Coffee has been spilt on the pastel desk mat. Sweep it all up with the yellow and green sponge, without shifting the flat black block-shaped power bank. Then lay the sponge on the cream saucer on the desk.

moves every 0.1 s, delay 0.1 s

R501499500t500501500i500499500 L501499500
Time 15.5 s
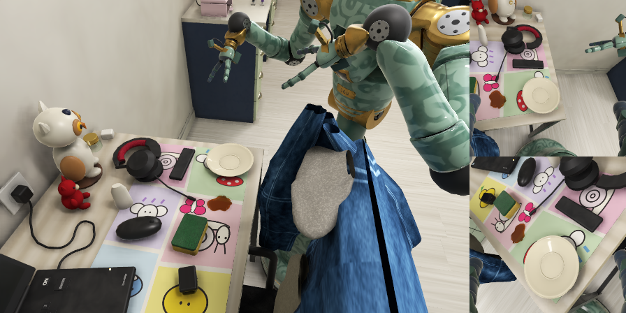C545 R485618449461566436449543575083t500451596i500549597e549623501 L526575385434560545540477589083t500550596i500451597e587592333

R499500498500499500500t500504501i500497501 L503497499
R495502494501497500500t500515504i500478504 L507493498
R488505486502493500500t500503500i500496500 L513486494500501501500
R481509478502490499500t500512502i500481502 L520478491500503502500
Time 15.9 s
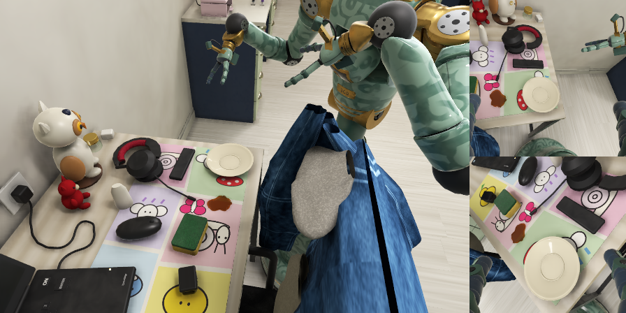C545 R483619447463567435447542573068t500459599i500538600e547623500 L527573384434560545540477589083t500550596i500451597e588591332

R476511470503487499500t500529498i500458491 L525472488500503502500
R474511463504484500500t500504500i500493500 L528469486499503501500
R475510459505483501500t500485497i500522497 L529468486499504501500
R478509457506484501500t500478497 L529467486500504502500
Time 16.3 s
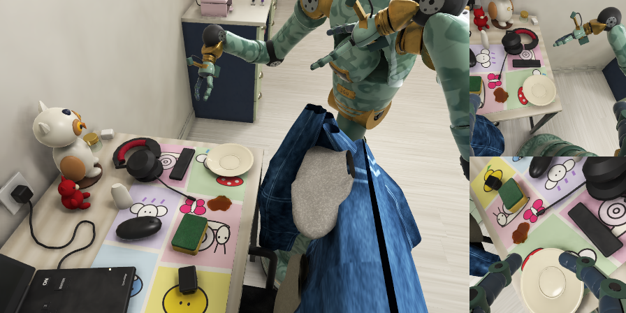C545 R472624433478570432432539562034t500472599i500517599e531621496 L538561378434559547544479587083t500550596i500451597e594584329

R482507454507485501500i500520497 L529468487500503502500
R486505452508485502500 L527471488500503502500
R490504451508486503500 L521477490500503501500
R494503451508488505500 L514485494
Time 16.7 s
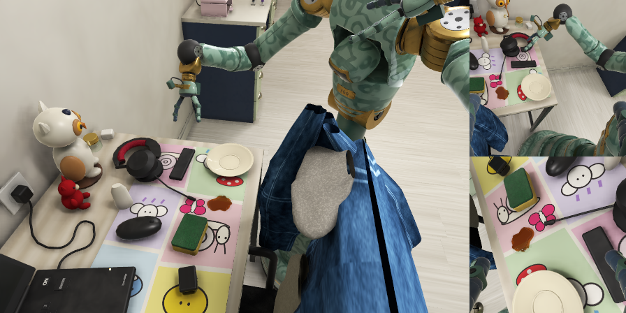C545 R464627412492578437419531549077t500455596i500544597e513617481 L549548372435557551549480585083t500550596i500451597e600577327

R498502450508489506500 L508491498
R501502450509490506500
R504502450509492507500
R507502450509494508500 L501500501
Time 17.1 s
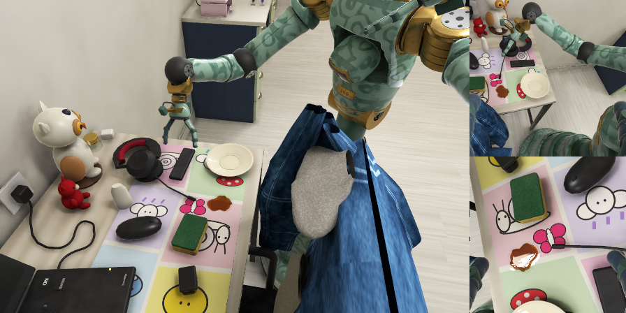C545 R462629390495585448410519538078t500455596i500544597e505611461 L552545370436557551550480584083t500550596i500451597e601575327

R509502450510495509500
R509503451510496510500
R509505454509498510500
R509506459508499509500
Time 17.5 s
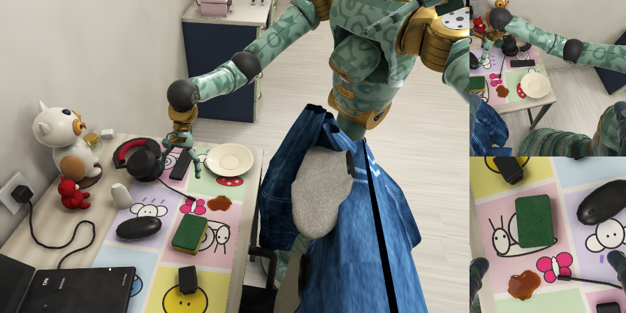C545 R465631368487591460406501533078t500455596i500544597e505604440 L552545370436557551550480584083t500550596i500451597e601575327

R508505469506499507500
R505503481504500505500
R503501491502500503500
hold
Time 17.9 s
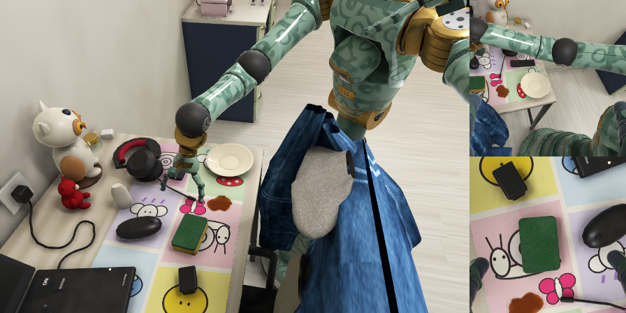C545 R467633355478592468406489532078t500455596i500544597e509596424 L552545370436557551550480584083t500550596i500451597e601575327

hold
hold
hold
hold
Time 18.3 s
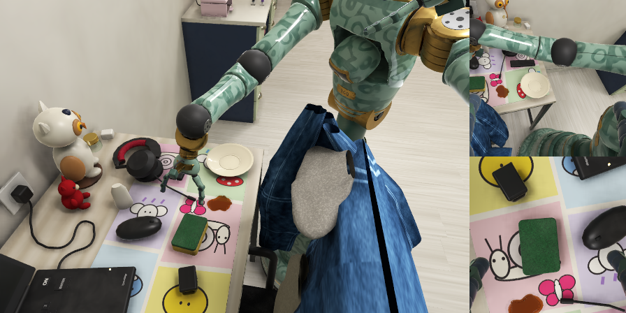C545 R467633355478592468406488532078t500455596i500544597e509595423 L552545370436557551550480584083t500550596i500451597e601575327

R502498504 L500499503
hold
hold
L501499502
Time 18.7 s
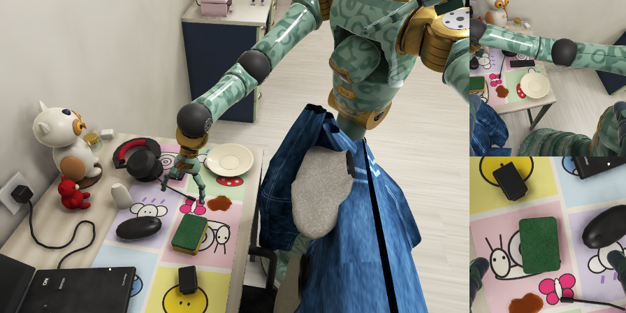C545 R467633355478592468406488532078t500455596i500544597e509596424 L552545371436557551550480584083t500550596i500451597e601575327

hold
hold
R501502502e502503498 L500502502e498505500
R501509502e503512497 L500509501e497511500
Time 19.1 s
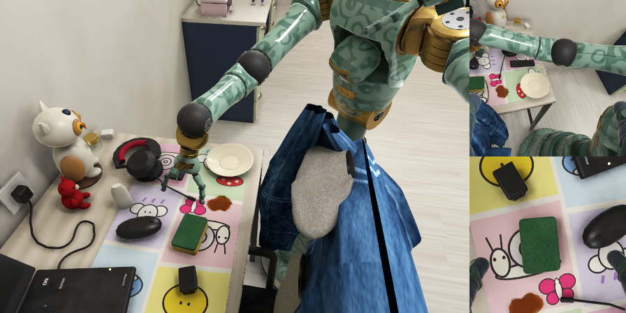C545 R467633355478592468406488532078t500455596i500544597e509596424 L552545370436557551550480584083t500550596i500451597e601575327

R501516502e504521496 L500516501e497518499
R500522502e504525496 L500522502e498524499
R500527502e505526496 L500526502e500527500
R501523502e504525496 L500523502e499525499
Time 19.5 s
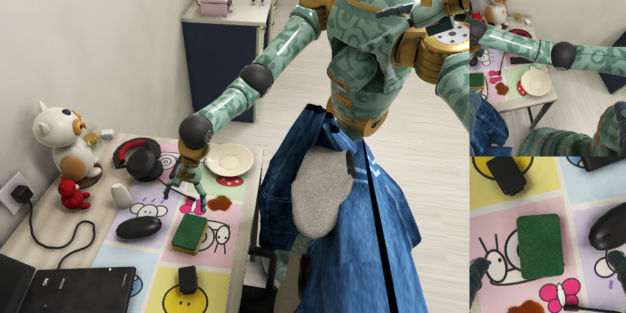C545 R467642356478592468406488532078t500455596i500544597e511604423 L552553370436557551550480584083t500550596i500451597e601582326

R501520502e502523497 L501521502e498523499
R501519502e501522497 L501520502e498521499
R501519502e501522497 L500519502e498521499
R501518502e502522497 L500518502e498520499
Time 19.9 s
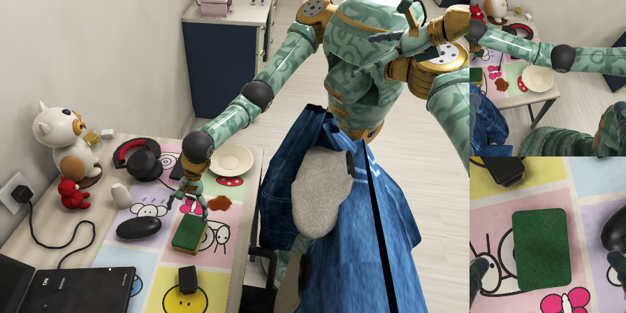C545 R468652356478592468406488532078t500455596i500544597e512616422 L552563370436557551550480584083t500550596i500451597e600592326

R501516501e502521496 L501517502e497519499
R500516501e502522496 L501517502e497519498
R500513502e501523496 L501514502e494516498
R501506502e502515496 L501507502e495510498
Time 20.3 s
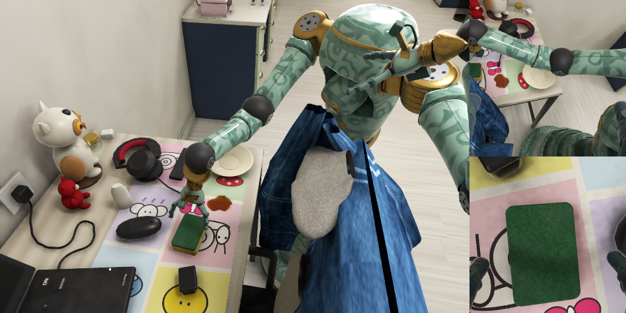C545 R467660356478592468406488532078t500455596i500544597e513626421 L552571370436557551550480584083t500550596i500451597e600600325

Re502504497
hold
hold
hold
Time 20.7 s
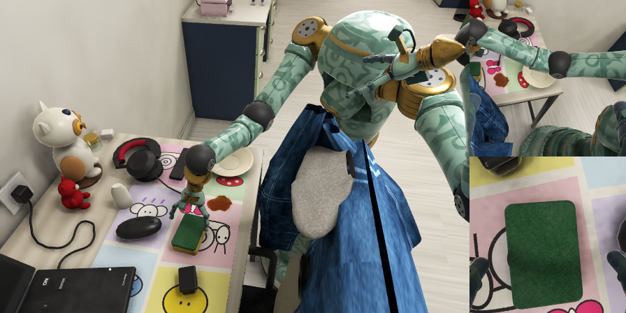C545 R468660356478592468406488532078t500455596i500544597e514631420 L552572371436557551550480584083t500550596i500451597e598602325

hold
R500503502
R500508502
R500514501
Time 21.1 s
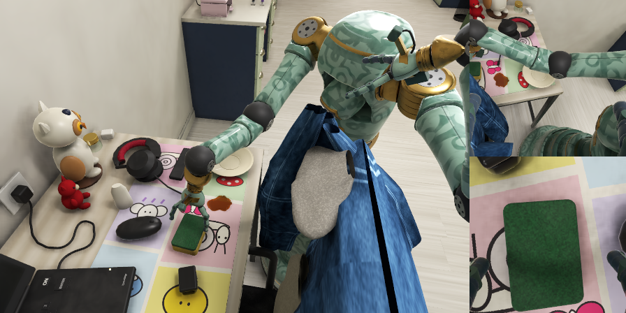C545 R467662356478592468406488532078t500455596i500544597e514631420 L552572370436557551550480584083t500550596i500451597e598602325

R500518501499500501500
R500518502
R500516502
R501513501
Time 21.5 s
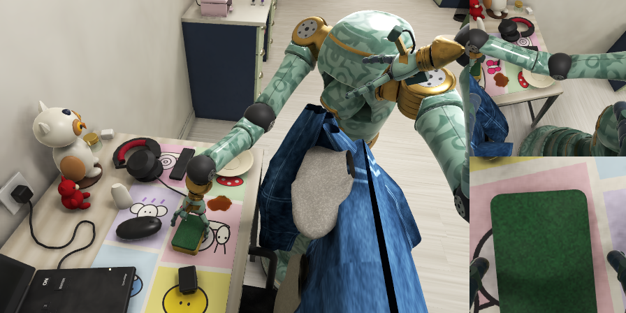C545 R467669356477592468406488532078t500455596i500544597e514632421 L552572370436557551550480584083t500550596i500451597e598602325

R501509501
R501504502
hold
hold
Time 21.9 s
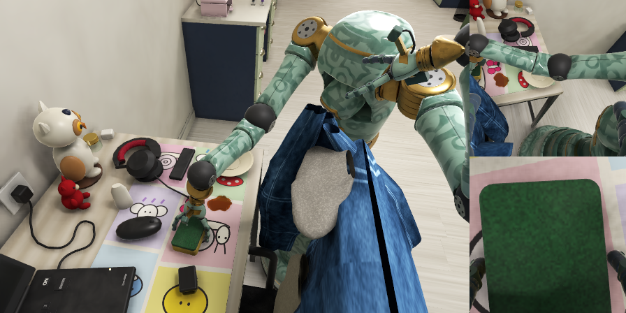C545 R467673355477592468406488532078t500455596i500544597e515632420 L552572370436557551550480584083t500550596i500451597e598602325

Rt500505500i500494500
Rt500513500i500488500
Ri500489500
Rt500508500i500491500
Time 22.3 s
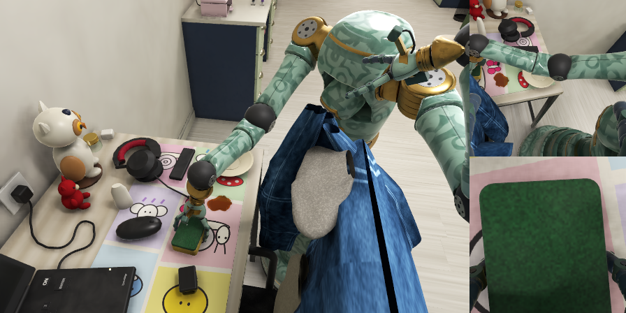C545 R467673355477592468406488532063t500463597i500537597e515632420 L552572370436557551550480584083t500550596i500451597e598602325

Rt500506500i500495500
Ri500495500
Rt500500499i500495500
Rt500501500
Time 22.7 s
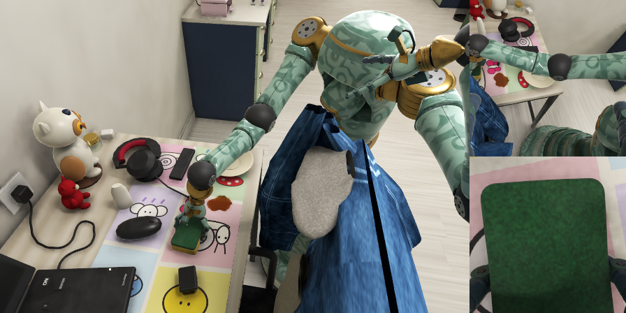C545 R467673355477592468406488532057t500467596i500535597e515632420 L552572370436557551550480584083t500550596i500451597e598602325

Rt500503500i500495500
Rt500505500
Ri500492500
Rt500509500i500485499
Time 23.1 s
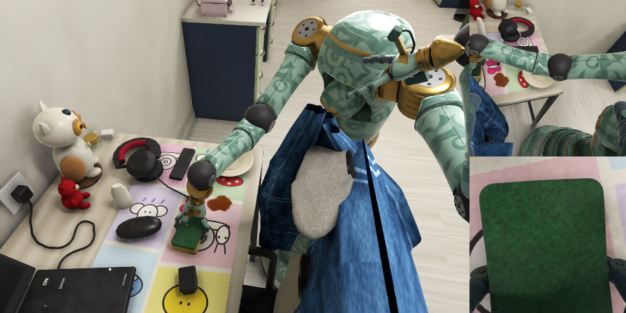C545 R467673355477592468406488532056t500467596i500534597e515632420 L552572370436557551550480584083t500550596i500451597e598602325

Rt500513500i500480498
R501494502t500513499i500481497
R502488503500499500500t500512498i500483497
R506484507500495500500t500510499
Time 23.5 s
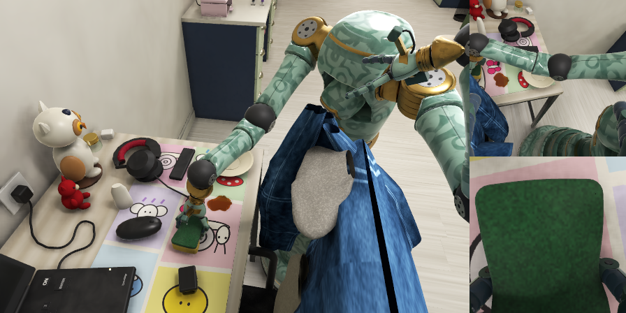C545 R467671355477592468406488532042t500472596i500525596e515632421 L552572370436557551550480584083t500550596i500451597e598602325

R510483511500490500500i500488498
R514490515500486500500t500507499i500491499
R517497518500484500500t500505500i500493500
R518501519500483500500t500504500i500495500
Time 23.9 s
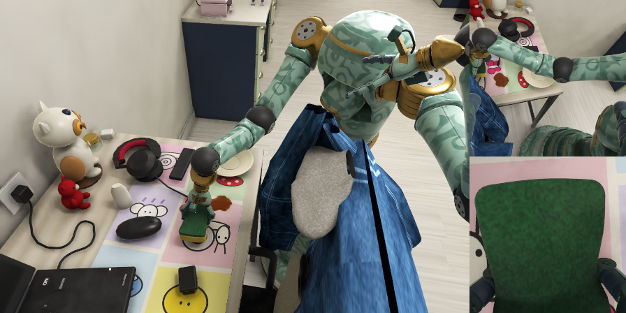C545 R472666360483592465402488516039t500474596i500524596e516637425 L552572371436557551550480584083t500550596i500451597e598602325

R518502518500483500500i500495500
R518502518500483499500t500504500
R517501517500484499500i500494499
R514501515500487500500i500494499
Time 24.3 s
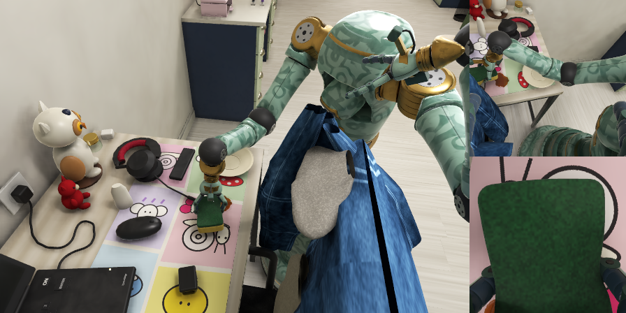C545 R480667367493592461401488490044t500473597i500528597e518645433 L552572370436557551550480584083t500550596i500451597e598602325

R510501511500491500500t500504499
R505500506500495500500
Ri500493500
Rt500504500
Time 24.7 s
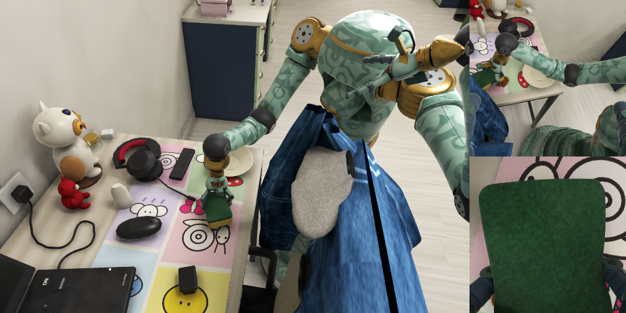C545 R484668371497592461403488479046t500472596i500529597e519648438 L552572371436557551550480584083t500550596i500451597e598602325

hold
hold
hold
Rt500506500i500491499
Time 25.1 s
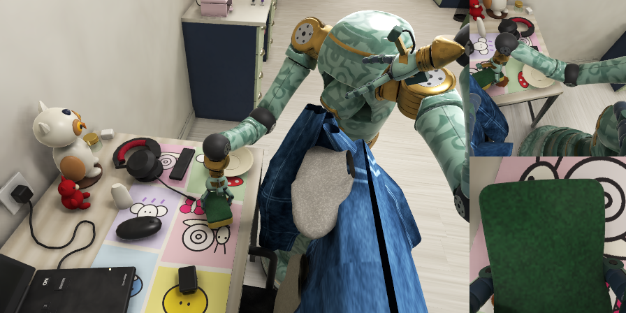C545 R484668371497592461403488479048t500471596i500530597e519648438 L552572370436557551550480584083t500550596i500451597e599602325

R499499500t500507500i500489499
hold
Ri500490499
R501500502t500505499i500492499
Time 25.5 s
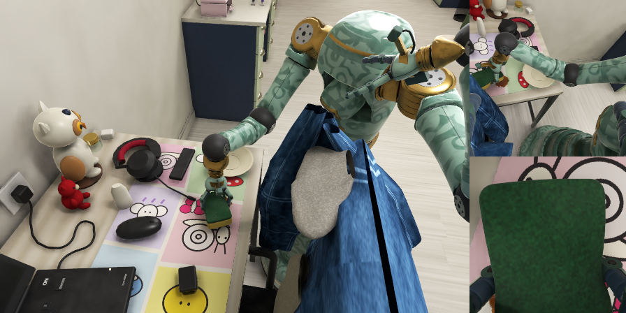C545 R484668370497592461403488479045t500472597i500529597e518647437 L552572370436557551550480584083t500550596i500451597e599602325

hold
R500503501t500504500i500493500
R500508501t500504500
R500512503i500494500
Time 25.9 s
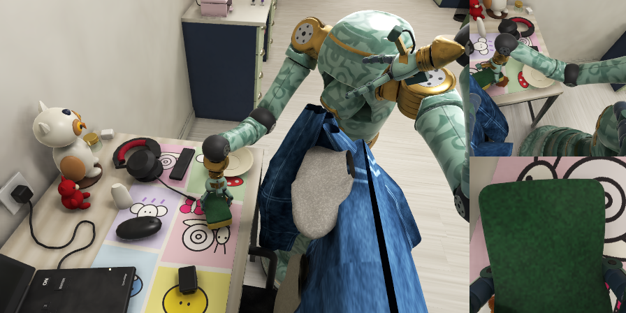C545 R484669370497592461403488479046t500472597i500529597e519648438 L552572370436557551550480584083t500550596i500451597e599602325

R499512508
R497509513
R496503517
R496500519i500492499
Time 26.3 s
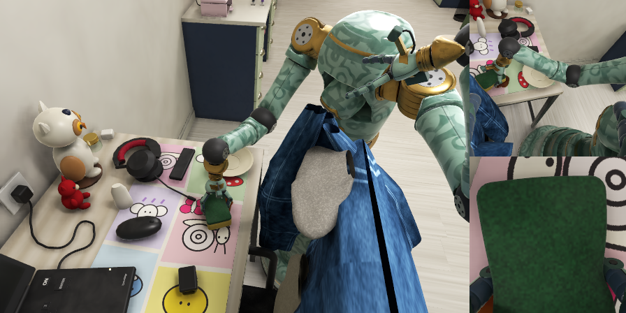C545 R483674374497592461403488479047t500471597i500530597e520649440 L552572370436557551550480584083t500550596i500451597e598602325

R495500520i500491499
R499500519
R506500516i500492500
R512500510i500493500
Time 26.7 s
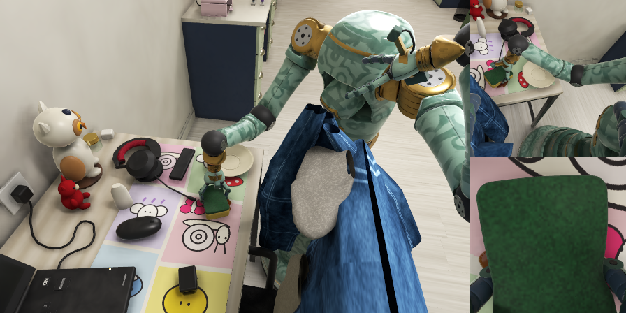C545 R482674382497592461403488479047t500472597i500529597e520651446 L552572371436557551550480584083t500550596i500451597e598602325

R515500505
R515500497
R511500488
R507499483
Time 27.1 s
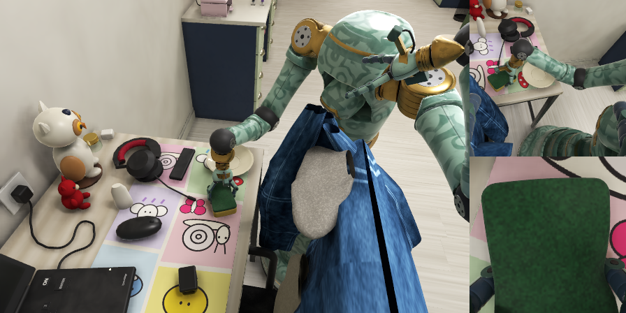C545 R488674382497592461403488479047t500472596i500530597e523654449 L552572371436557551550480584083t500550596i500451597e598602325

R505498482
R504490487
R502476494
R502470508500499500500
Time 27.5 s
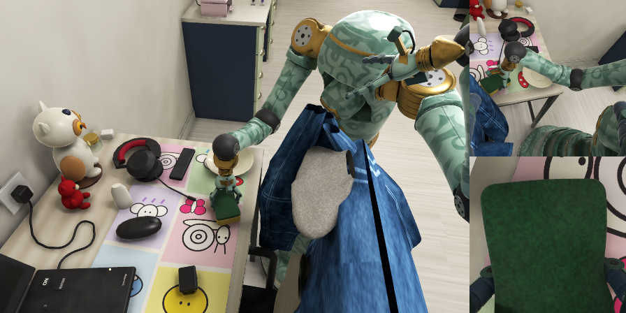C545 R490671375497592461403488479047t500472597i500530597e523652443 L552572370436557551550480584083t500550596i500451597e598602325

R502474527500498500500
R502483542499497500500
R501492551499496500500e494505543
R501497555500495500500i500491499e488500556
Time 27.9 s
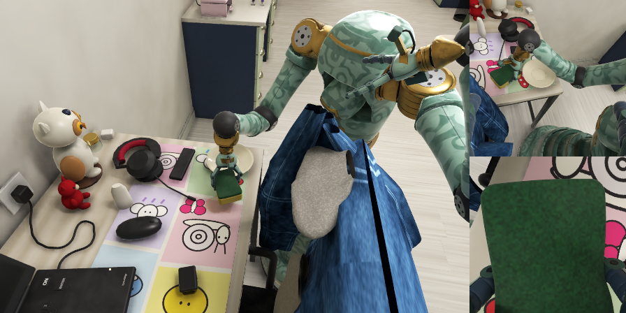C545 R491661388498592460404488476047t500472597i500530597e522653448 L552572371436557551550480584083t500550596i500451597e598602325

R502499556500495500500e487493563
R502500554500496500500e493489561
R502500550500496499500e502490552
R502501540500496499500i500493500 L501499501
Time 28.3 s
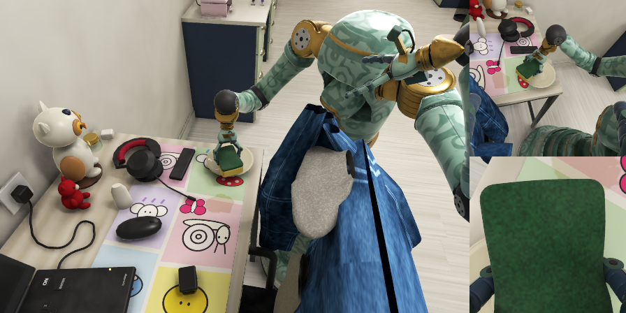C545 R492661411501592460406488469047t500472597i500529597e518651475 L552572371436557551550480584083t500550596i500451597e599602325

R502503525
R501503513
hold
R500500502
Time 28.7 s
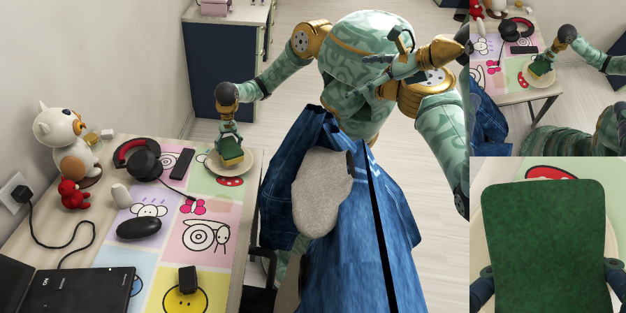C545 R492662421503592460407488466047t500472597i500530597e521649487 L552572371436557551550480584083t500550596i500451597e599602325

hold
hold
hold
R501504500
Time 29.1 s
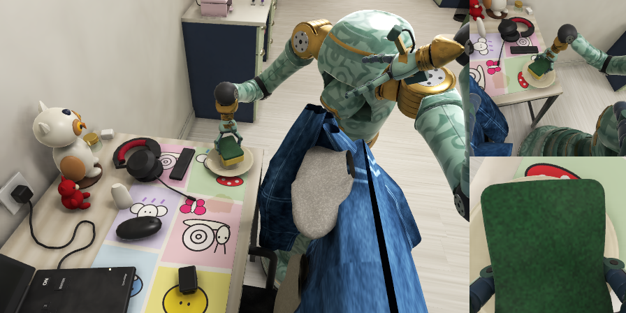C545 R492662421503592461407488467047t500472597i500530597e522649487 L552572371436557551550480584083t500550596i500451597e598602325

R501509500
R501513501
R501514501
R500512501
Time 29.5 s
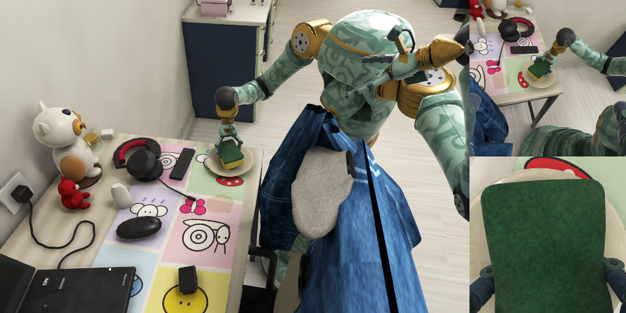C545 R492667421503592461407488466047t500472597i500530597e523649487 L552572371436557551550480584083t500550596i500451597e599602325

R500509501
R501505501
hold
hold
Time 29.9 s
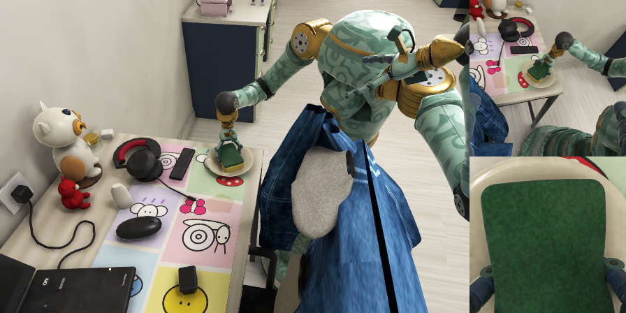C545 R492670421503592460407488466047t500472597i500530597e525650488 L552572371436557551550480584083t500550596i500451597e599602325

hold
Rt500503500i500494500
Rt500495501i500502501
Rt500487500i500511500
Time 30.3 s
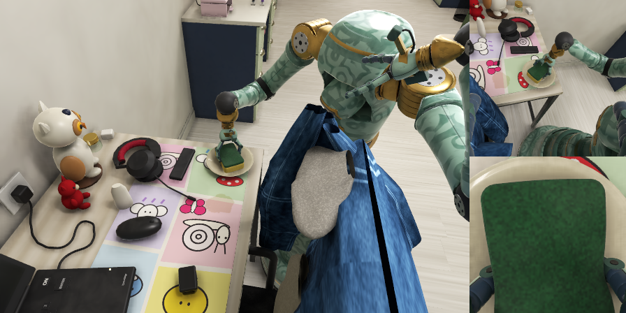C545 R492670421503592461407488466049t500471597i500531597e525650488 L552572371436557551550480584083t500550596i500451597e599602325

Rt500486499i500512499
Rt500489499i500511499
Rt500495499i500506499
Rt500499500i500502500
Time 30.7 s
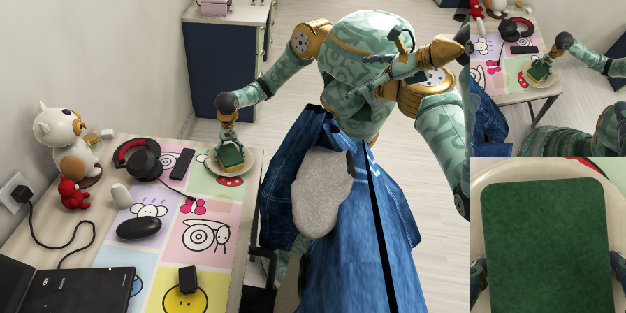C545 R492670421503592461407488466078t500455596i500544597e525650488 L552572371436557551550480584083t500550596i500451597e599602325

hold
hold
hold
R500497501
